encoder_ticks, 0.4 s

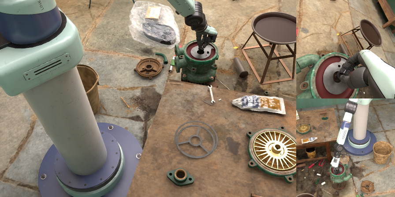R joints -10 109 -12 36 58 7 -46, 686 76 332, -11 -2 -99, 99 11 -11, 2, tips 15 38 124, 24 56 125, 6 55 125, -10 40 66, -21 40 59. Camera -54 -648 1187, 32 55 -77, 82 -57 -6
1935,3288,1906,2460,2712,2127,1529,2,15,38,124,24,56,125,6,55,125,-10,40,66,-21,40,59

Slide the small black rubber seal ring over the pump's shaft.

2010,3286,2094,2489,2650,2034,1381,2,15,39,124,24,56,125,6,55,125,-10,40,66,-21,39,60
